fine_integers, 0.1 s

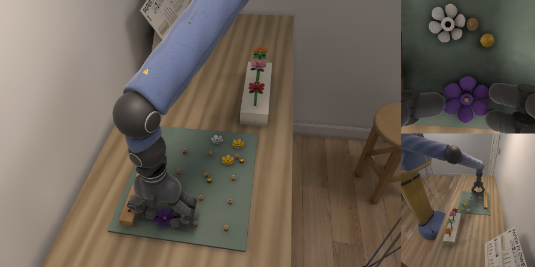R 740 185 27, -1 0 -100, -97 -22 1, 42, tips 0 -35 158, 15 30 160, -15 30 160. Base. Camera 427 575 817, 31 -63 -71, -92 -38 -6
74010,18503,2701,24529,-19567,-164,4238,0,-3487,15832,1517,3038,16034,-1517,2964,16006,0,0,0

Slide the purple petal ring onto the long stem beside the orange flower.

73980,18577,2695,24539,-19574,-155,3557,0,-3187,15832,1517,2538,16034,-1517,2464,16006,0,-1,0
